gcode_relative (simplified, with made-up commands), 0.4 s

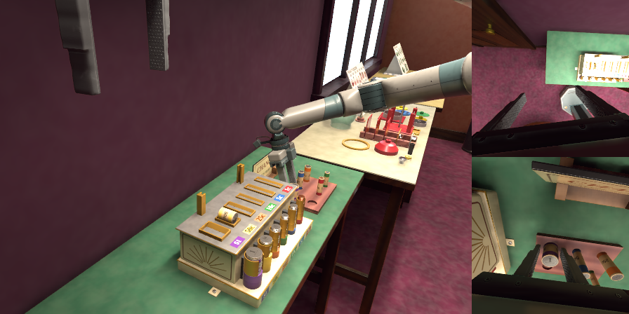R 586 -390 26, -33 7 -94, -19 -98 0, 52. L 686 374 585, 0 0 -100, 0 -100 0, 128. Base. Camera 431 725 673, 29 -86 -43, -94 -33 4

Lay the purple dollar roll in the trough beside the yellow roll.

T1 G91 G1 X-0.2 Y0.1 Z-0.5 A0.1 B0.2 C0.0 S28.4
